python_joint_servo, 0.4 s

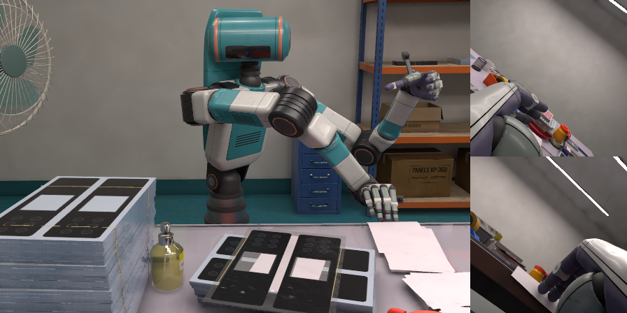R joints 112 1 -139 84 35 -115 140, 696 -128 -8, 60 -63 -50, 34 -36 87, 49, tips 16 -4 122, 21 60 122, 4 61 123, -13 61 120, -28 63 108. L joints 64 26 -13 105 84 -56 58, 624 55 286, -10 -99 -8, -98 11 -19, 93, tips 15 10 122, 21 -103 119, 4 -105 123, -13 -106 119, -28 -102 98. Torso joints 164. Camera 1202 -1117 428, -69 67 -25, 70 72 -1
right.servo_j([1.956, 0.013, -2.434, 1.470, 0.606, -2.009, 2.442])
right.gripper.move(0.049)
right.move_thumb(0.016, -0.004, 0.122)
right.move_index(0.021, 0.060, 0.122)
right.move_middle(0.004, 0.061, 0.123)
right.move_ring(-0.013, 0.061, 0.120)
right.move_little(-0.028, 0.063, 0.108)
left.servo_j([1.123, 0.456, -0.220, 1.824, 1.473, -0.975, 1.011])
left.gripper.move(0.093)
left.move_thumb(0.015, 0.010, 0.122)
left.move_index(0.021, -0.103, 0.119)
left.move_middle(0.004, -0.105, 0.123)
left.move_ring(-0.013, -0.106, 0.119)
left.move_little(-0.028, -0.102, 0.098)
torso.move(0.164)

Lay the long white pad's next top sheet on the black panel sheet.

right.servo_j([1.960, 0.012, -2.433, 1.470, 0.612, -2.008, 2.439])
right.gripper.move(0.047)
right.move_thumb(0.016, 0.000, 0.122)
right.move_middle(0.004, 0.059, 0.123)
right.move_ring(-0.013, 0.059, 0.120)
right.move_little(-0.028, 0.062, 0.108)
